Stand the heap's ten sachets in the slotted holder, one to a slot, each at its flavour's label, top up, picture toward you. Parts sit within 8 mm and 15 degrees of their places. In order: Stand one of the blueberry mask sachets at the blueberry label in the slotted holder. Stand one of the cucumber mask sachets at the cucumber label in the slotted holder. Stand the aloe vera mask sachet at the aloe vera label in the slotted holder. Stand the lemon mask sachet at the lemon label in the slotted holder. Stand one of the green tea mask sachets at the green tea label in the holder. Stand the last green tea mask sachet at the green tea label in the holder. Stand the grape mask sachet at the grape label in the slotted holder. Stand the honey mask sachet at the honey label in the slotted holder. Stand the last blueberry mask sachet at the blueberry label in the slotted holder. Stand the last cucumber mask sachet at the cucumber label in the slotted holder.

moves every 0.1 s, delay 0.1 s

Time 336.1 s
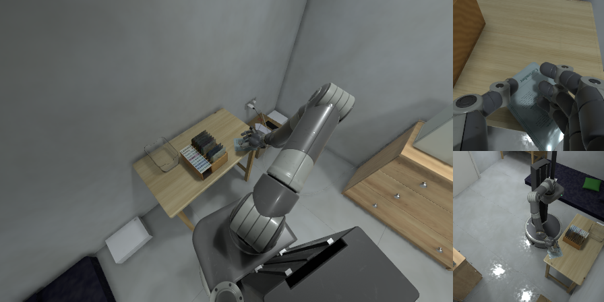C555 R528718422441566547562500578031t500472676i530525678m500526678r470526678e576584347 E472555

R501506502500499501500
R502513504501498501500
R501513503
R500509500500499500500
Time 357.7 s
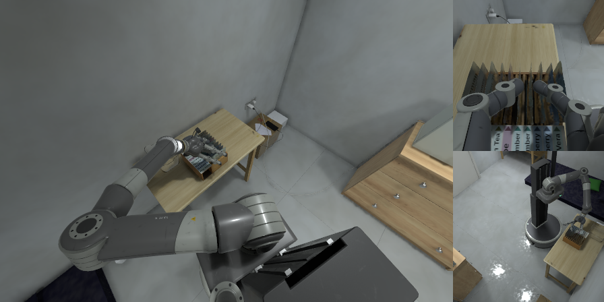C555 R475689391555563555568505427014t500480676i530625657m500517678r470625657e426609261 E472555

R500481500
R500477500
R500479500
R500487501
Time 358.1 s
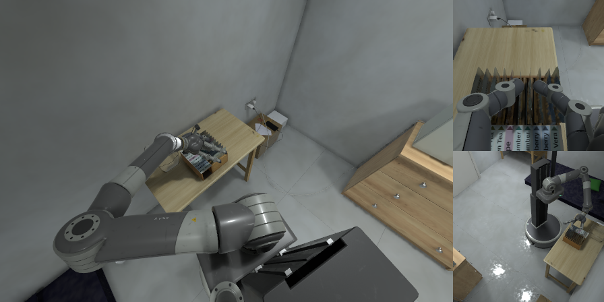C555 R475681391555563555568505427014t500480676i530625657m500518678r470625657e427604260 E472555

hold
hold
hold
R502485499t500495500m500505500
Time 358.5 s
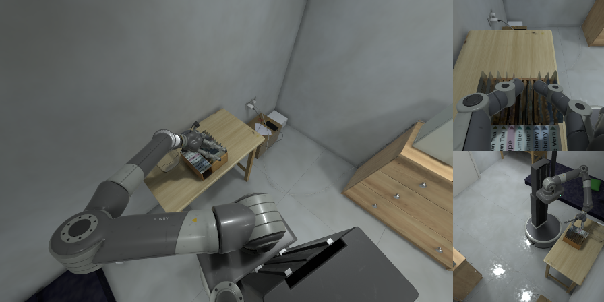C555 R475679391555563555568505427014t500480676i530625657m500518678r470625657e427604260 E472555

R503470498t500487500m500513500e505481494
R507466495t500483500m500517500e507476492
R510468493e508477491
R513470491t500491500
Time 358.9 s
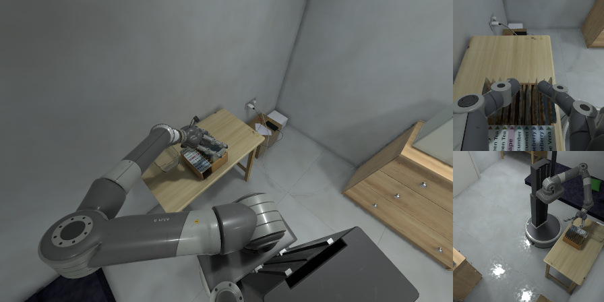C555 R477666390555563555568505427038t500469676i530625657m500530678r470625657e430593257 E472555

R515471489
R517471488
R516474489
R510484494
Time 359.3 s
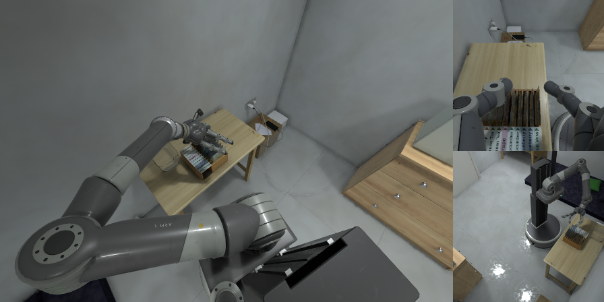C555 R484653385554563555568506427049t500463676i530625657m500535678r470625657e435585251 E472555

hold
hold
hold
R501500500
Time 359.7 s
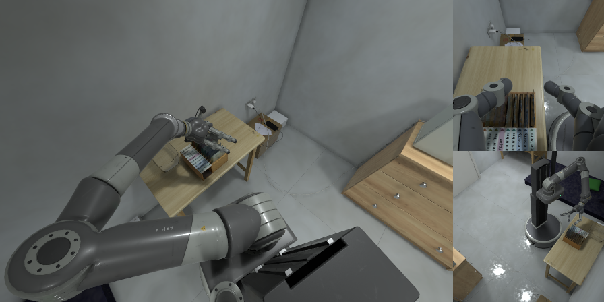C555 R486651384555563555568505427049t500462676i530625657m500535678r470625657e435584250 E472555

hold
hold
hold
hold
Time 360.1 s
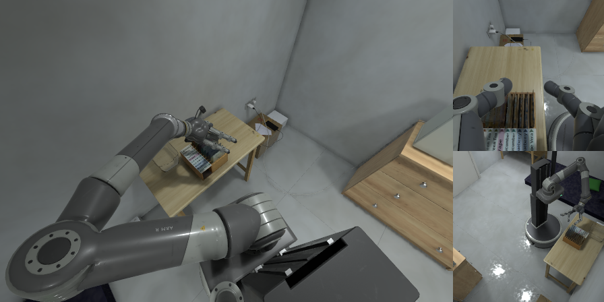C555 R486651384555563555568505427049t500462676i530625657m500535678r470625657e435584250 E472555

hold
hold
hold
hold
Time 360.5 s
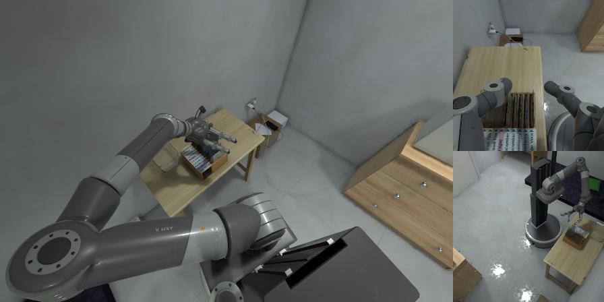C555 R486651384555563555568505427049t500462676i530625657m500535678r470625657e435584250 E472555

done
